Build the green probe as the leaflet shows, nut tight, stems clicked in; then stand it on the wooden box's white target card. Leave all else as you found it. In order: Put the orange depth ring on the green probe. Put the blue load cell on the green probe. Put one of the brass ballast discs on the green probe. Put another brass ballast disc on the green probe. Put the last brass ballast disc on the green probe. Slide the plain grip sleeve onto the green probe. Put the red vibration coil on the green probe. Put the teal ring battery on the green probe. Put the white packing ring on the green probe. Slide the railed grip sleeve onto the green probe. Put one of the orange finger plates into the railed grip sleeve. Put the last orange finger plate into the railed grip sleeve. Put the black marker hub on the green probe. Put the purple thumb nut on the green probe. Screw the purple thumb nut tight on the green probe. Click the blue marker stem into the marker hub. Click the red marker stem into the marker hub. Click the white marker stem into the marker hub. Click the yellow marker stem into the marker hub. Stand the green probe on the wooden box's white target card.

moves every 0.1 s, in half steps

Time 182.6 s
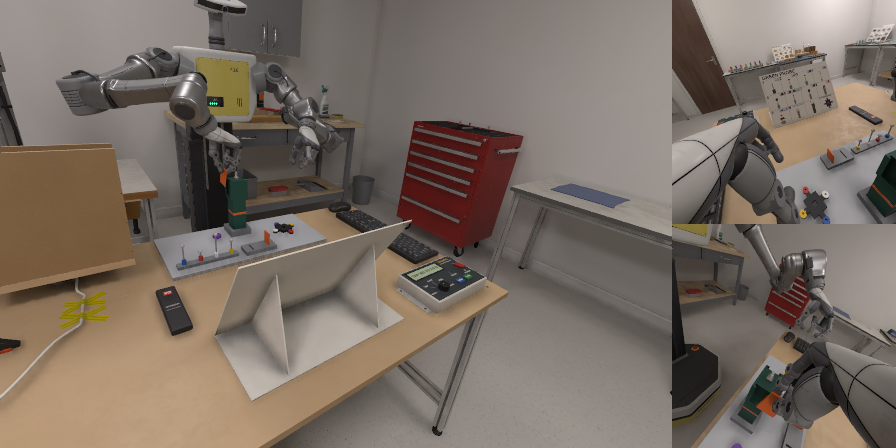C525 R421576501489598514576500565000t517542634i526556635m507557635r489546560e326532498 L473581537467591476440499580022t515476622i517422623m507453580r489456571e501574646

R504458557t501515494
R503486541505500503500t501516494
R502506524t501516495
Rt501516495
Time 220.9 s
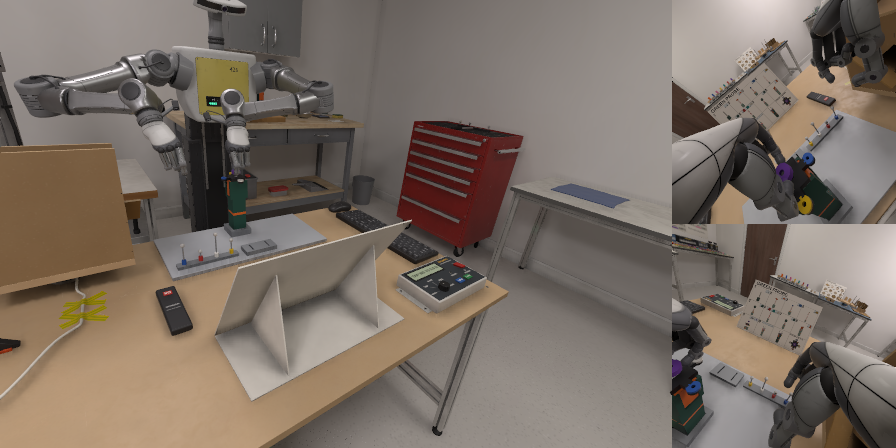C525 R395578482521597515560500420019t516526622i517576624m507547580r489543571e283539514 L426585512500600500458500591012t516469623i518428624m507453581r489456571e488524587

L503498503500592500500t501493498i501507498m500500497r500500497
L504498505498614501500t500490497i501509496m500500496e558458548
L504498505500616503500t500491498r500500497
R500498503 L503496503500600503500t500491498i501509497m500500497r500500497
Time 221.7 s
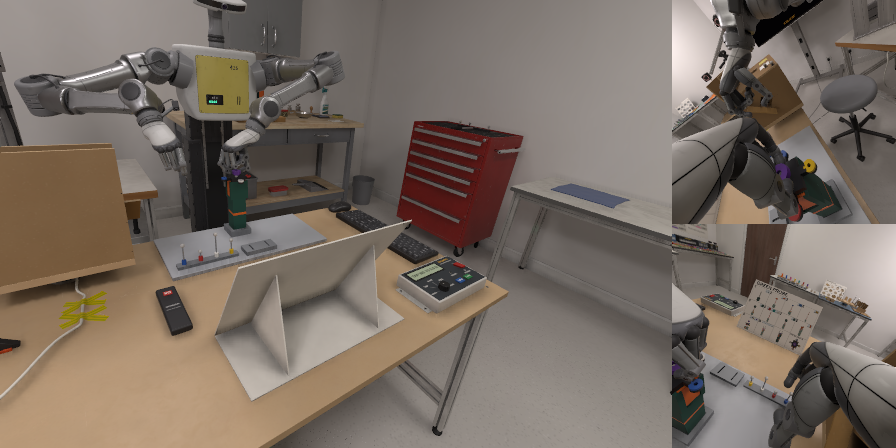C525 R395578482520597515560500420019t516526622i517576624m507547580r489543571e283538515 L426585512501600500577499563009t517467622i518430623m507453573r489455564e495498592

L500494500498562501500t500491498m500500497r500499497e498572491
L498498504501564502500t500491498m500500497r500499497e498612494
L501498504503580500500t500491498m500499497
L500498506503602500500t500491497r500499499
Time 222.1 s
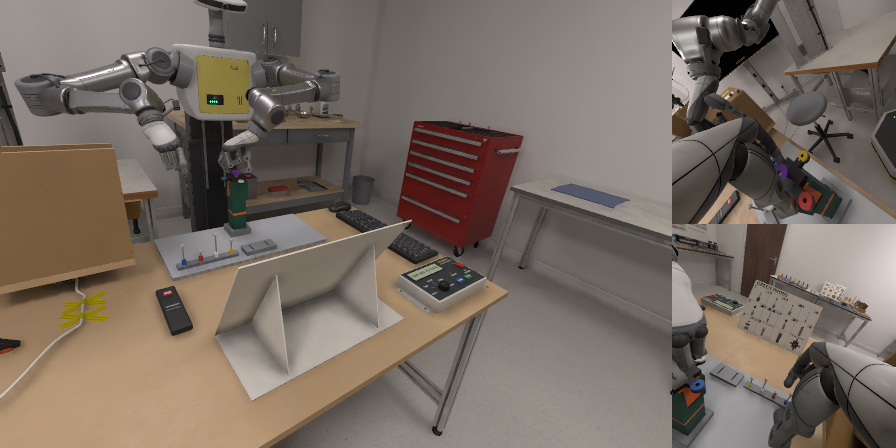C525 R396578482520597515560500420019t516526622i517576624m507547580r489543571e283538515 L427585512501600500598499518010t517467622i518430623m507452569r489454561e493514590

L495498504503616500500t500491497m500499498
L494498502503618500500t500491497m500499499
L494496505503584500500t500491497
L498496507503538500500t500491497
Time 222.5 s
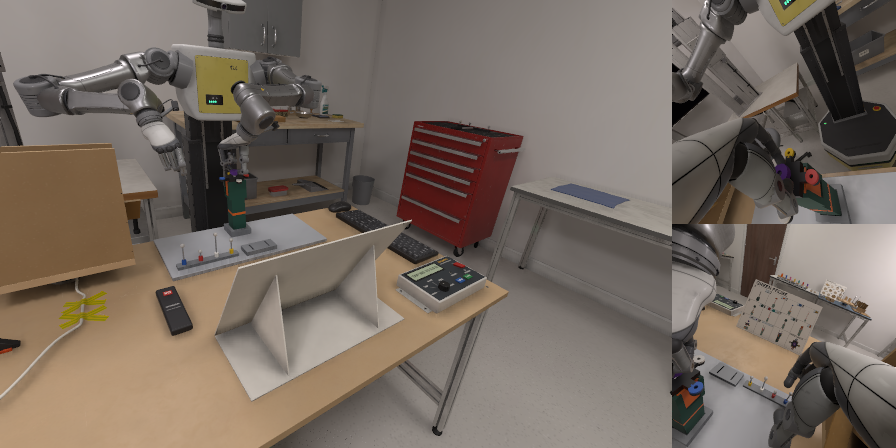C525 R395578481521597515560500420019t516526622i517576624m507547580r489543571e283538515 L426585512500600500589500455010t517467622i518430623m507451567r489454560e476520578

Lt500491497
Lt500493498
Lt499496499i501505498
L497496503t499497499i501504498m500500501
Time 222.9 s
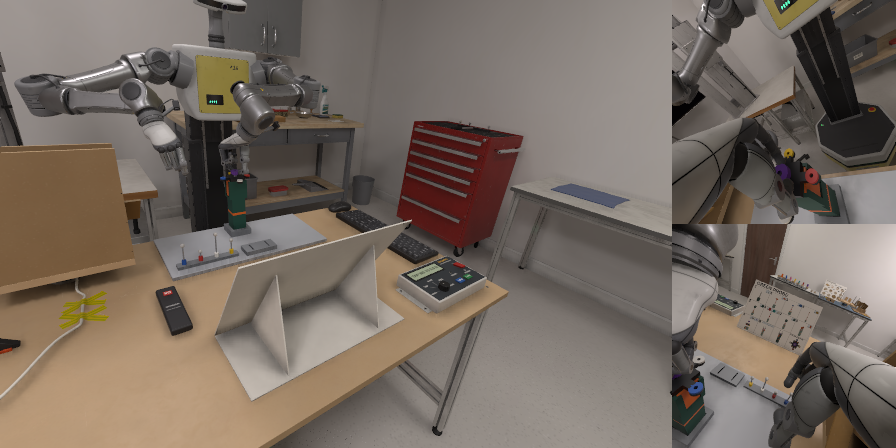C525 R396578482520597515560500420019t516526622i517576624m507547580r489543571e283538515 L426585512500600501588500452011t517467622i518430623m507451567r489454560e474520577

L497496503t499497499m500501502r500500501
L497496503t499496499
Lt499496499r500501502
Lt499496499m500500501
Lt499496499
Lt499496499
Ri500501501 Lt499496499
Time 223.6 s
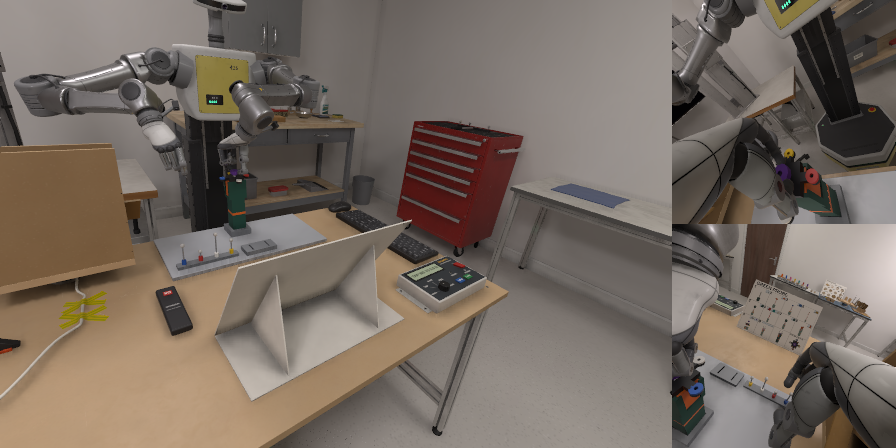C525 R395578482520597515560500420019t516526622i517576624m507547580r489543571e283538515 L426585512500600501588500452011t517468622i518430623m507452570r489455563e474520577

Rt499495505i500507506m499500509 Lt499496499
Rt496484511i502520511m499508530 Lt499496499
Rt494471511i504529510m499536549 Lt499496499
Rt495471505i506523504m501562543 Lt499496499
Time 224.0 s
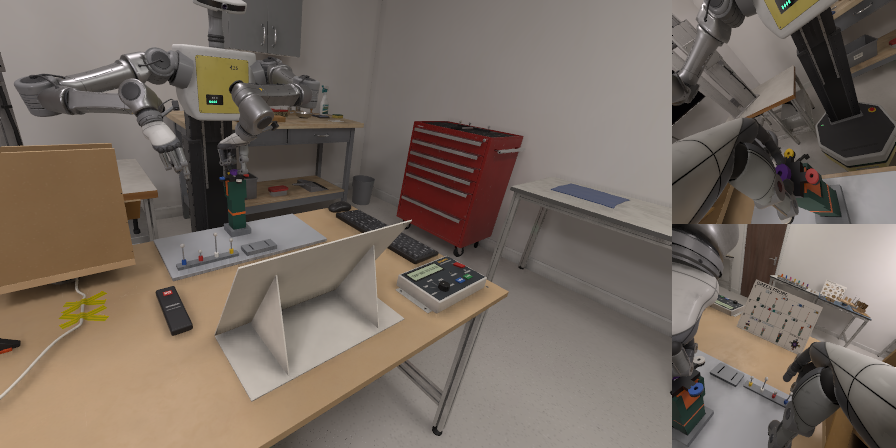C525 R395578482520597515560500420051t512510633i519598635m506556612r489543571e283538515 L426585512500600501588500452011t517468622i518430623m507452570r489455563e474520577

Ri504511500m501556523 Lt499496499
Rt499492499i505506499m501529504 Lt499496499
Rt499496499m500510499 Lt499496499
Rm500504500 Lt499496499
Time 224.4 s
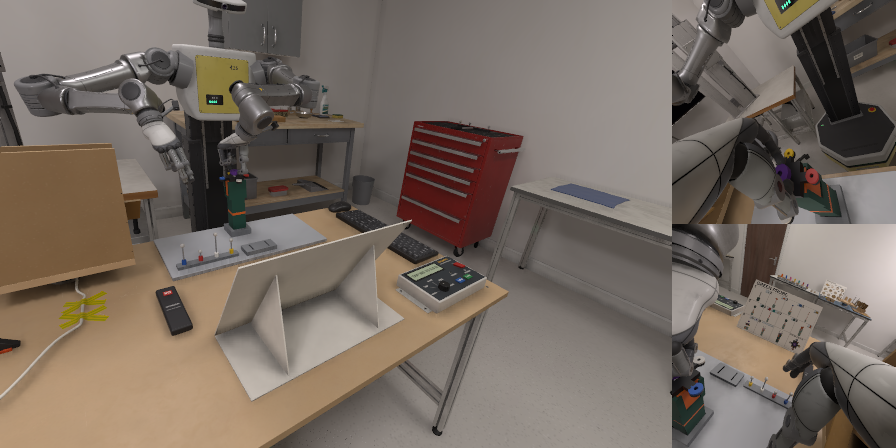C525 R395578482520597515560500420103t509491633i525611635m507609635r489543571e283538515 L426585512500600501588500452011t517468622i518430623m507452570r489455563e474520577

R501500507503500497500t501505500i500496500m500497500 L500496503500498500500t499498499i500503499
R500504516508500491500t501509501i500492501m500491501 L500496503500490500500t500499500i500501500
R499508527511500483500t502511501i500490500m500488500 L498496504498476501500t500501500i500499500
R500514537516500476500t502510500i500490500m500489500 L501498504497454500500
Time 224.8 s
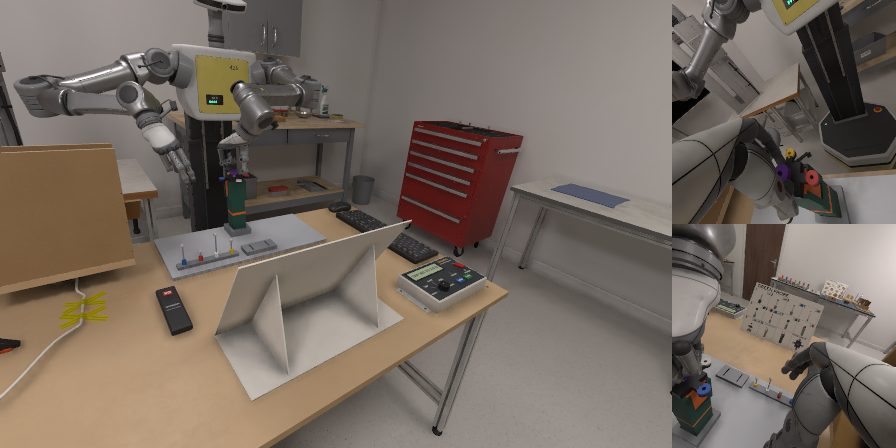C525 R396579484526594520560500420089t510499634i526604636m507603636r489543571e280539517 L425584512500600501591500459012t517468622i518429624m507452570r489455563e476521579

R501516541521500472500t502510500i500490500m500489500 L501498504500438500500t500501500i500499500
R502518543522500471500t502510500i500490500m500489500 L503498503500430500500t500501500i500499500
R505520540522500471500t501505500i500490500m500494500 L500498503498430501500t500503500i500497500e559490542
R507520536522500471500t501504500i500496500m500495500 L501498504498430501500t500503500
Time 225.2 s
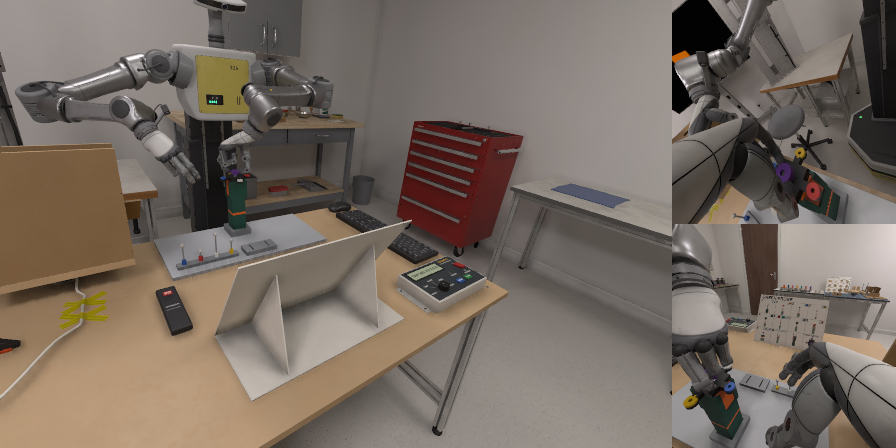C525 R397583493544583533561500420064t512510634i526590636m507590635r489543571e274545524 L426584512501600501600499503015t516471623i518427624m507452570r489455563e488520587

R511520532524500469500t501504500i500496500m500496500 L501498504498428501500t500503500i500499500
R519520529524500469500t501504500m500497500 L500498503498428501500e537460532
R523522525522502471500t500503500 L501500504498428501500m500501503r500501503
R530520520522502471500t500500501e512548514 L501498504498430501500m500501506r500501505
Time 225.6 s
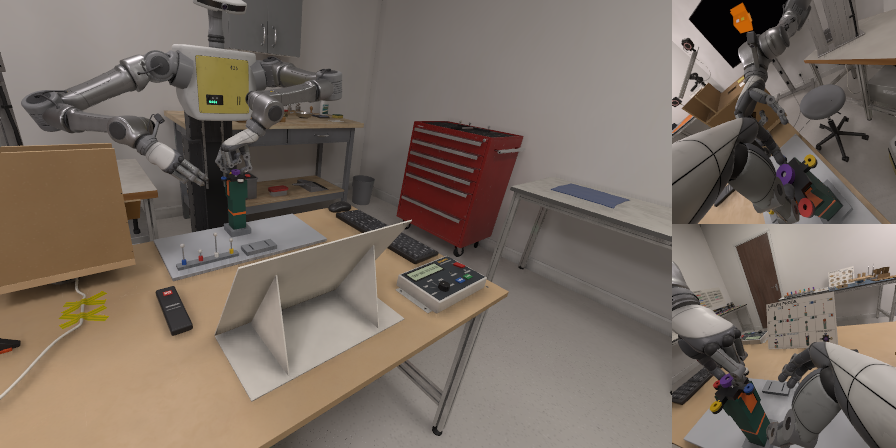C525 R400586498558568545561500420057t513514634i526587636m507587635r489543571e273553529 L426584512501600501589499546018t516473622i518426623m507452570r489455563e496511593

R534522516522502471500t500501500 L500500506498430501500m500500507r500501506
R540520513521500469500 L498500504497430500500i499500500m500500506r500501505
R543520514520500470500 L498498504497430500500m500500504
R547522518519500473500 L498500504497428500500r500500502
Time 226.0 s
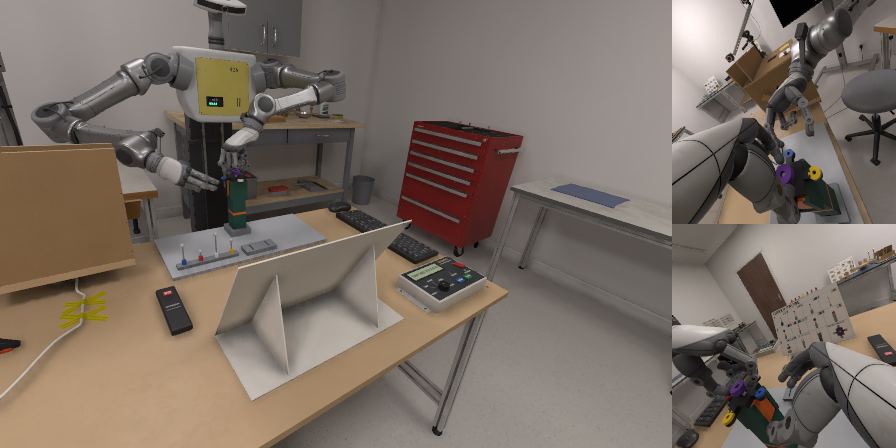C525 R409590502572544554560500420055t513515634i526587636m507587635r489543571e277561530 L426584512500600501551499586018t516473623i517426623m507453579r489457570e499515596

R548522523517500480500 L500500503497428500500
R543518526510500487500 L498500501497428500500m500500501r500500501
R536516527505502493500 L500500503499430498500
R533514527 L498500504500430497500e466526471
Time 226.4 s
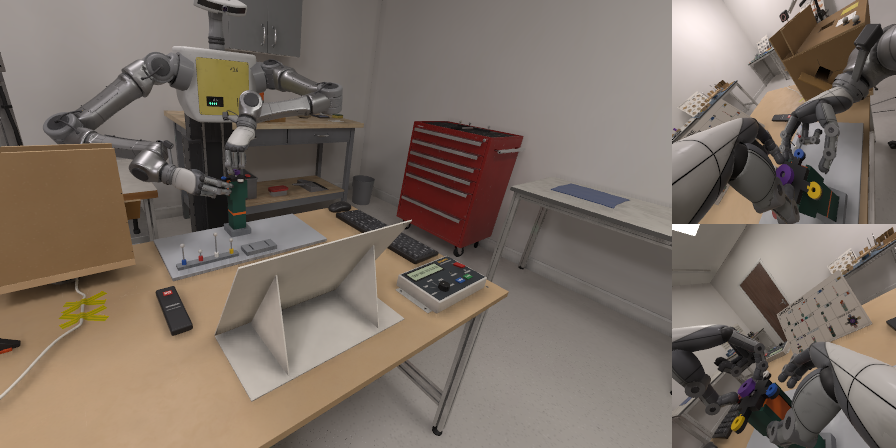C525 R418594506576531557560500420055t513515634i526587636m507587635r489543571e283569531 L426584512499600500503500600018t516473623i517426623m507453580r489457571e496525594

R532510525 L500498503500428497500
R531508524 L500500503500428497500
R525508521 L500500503500440497500
R514504514 L500500503500466497500
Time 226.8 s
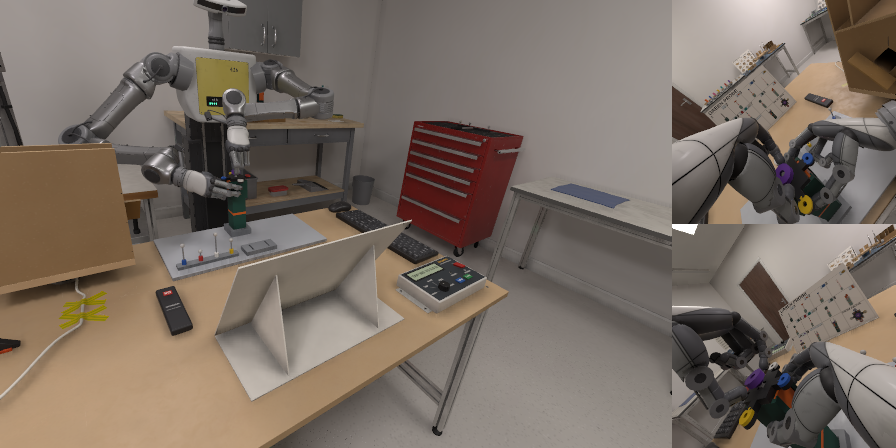C525 R424596511576531557560500420055t513515634i526587636m507587635r489543571e289579536 L425584512499600500457500590018t516473623i517426623m507453580r489457571e488530588

hold
R501498504
hold
L500498503500500500500
Lt500498500i500501500
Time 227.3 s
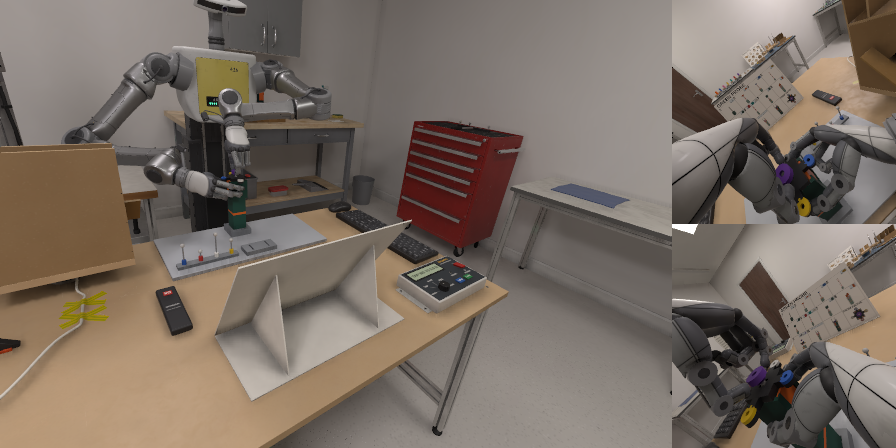C525 R425597511576531557560500420055t513515634i526587636m507587635r489543571e290580537 L425584512500600500452500588018t516473623i517426623m507453580r489457571e486530587

Lt501495500i501504500
L500498503500504500500t501494500i501505500
L500498503500508500500t501494500i501505500
L503498503500514500500t500498499i500501499
